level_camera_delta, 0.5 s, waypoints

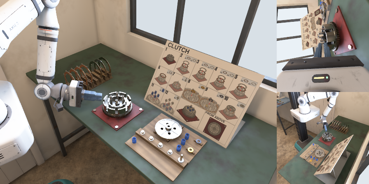R -166 584 703, 98 19 3, -19 98 -1, 8. Camera 672, 0 62 78, 100 -1 0

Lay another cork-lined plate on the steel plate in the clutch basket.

R491459504508516529510
